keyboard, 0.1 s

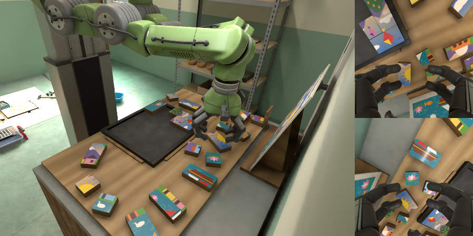R 128 369 467, 0 100 0, -100 0 9, 48, tips 18 -32 130, 18 32 130, -18 32 130, -18 -32 131. L 171 371 609, 1 100 0, 91 0 41, 48, tips 18 32 131, 18 -32 130, -18 -32 130, -18 32 130. Base. Camera 1323, 3 55 83, 100 -5 0

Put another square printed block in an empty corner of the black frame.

R> d1 f1 s1 L> d1 f1 s1
